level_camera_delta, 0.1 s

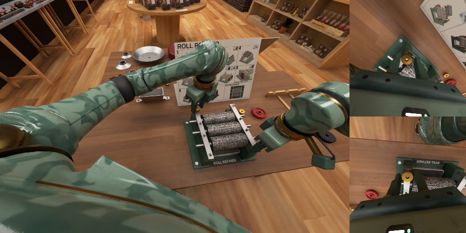R 283 378 142, 0 100 0, -90 0 -43, 35. L 95 376 310, 0 100 0, 78 0 62, 35. Base. Camera 1320, 0 82 58, 100 0 0

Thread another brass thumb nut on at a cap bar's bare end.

R501488499 L499489500500500500500 B500500500
